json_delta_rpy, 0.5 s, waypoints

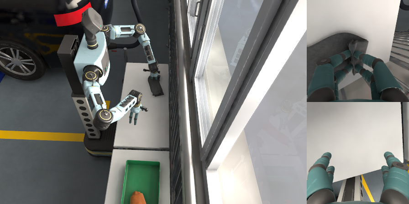R 335 -238 123, 0 0 -100, -35 -94 0, 112, tips 18 -66 131, 19 66 131, -19 66 131, -19 -66 131. L 454 251 44, 7 47 -88, 12 87 47, 1, tips 18 -3 129, 19 -21 130, -19 -18 130, -19 -1 129. Base. Camera 459 -1157 1462, 0 62 -79, 100 3 2

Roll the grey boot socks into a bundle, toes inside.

{"right": {"position": {"x": -0.3, "y": 0.2, "z": -0.1}, "thumb": {"thumb_x": 0.8, "thumb_y": -0.2, "thumb_z": 0.8}, "index": {"index_x": 0.0, "index_y": 0.2, "index_z": -0.1}, "middle": {"middle_x": 0.0, "middle_y": -0.1, "middle_z": -0.5}, "ring": {"ring_x": 0.0, "ring_y": -0.6, "ring_z": -0.5}}, "left": {"position": {"x": 0.0, "y": -0.2, "z": -0.1}, "rotation": {"roll": -0.4, "pitch": 0.2, "yaw": -0.1}, "grip": 0.00, "thumb": {"thumb_x": 0.7, "thumb_y": -9.5, "thumb_z": -5.9}, "index": {"index_x": 0.0, "index_y": 20.1, "index_z": -7.9}, "middle": {"middle_x": 0.0, "middle_y": 20.2, "middle_z": -8.4}, "ring": {"ring_x": 0.0, "ring_y": -17.4, "ring_z": -11.0}}, "base": {"forward": 0.0, "left": -0.2, "turn_left": 0.0}}
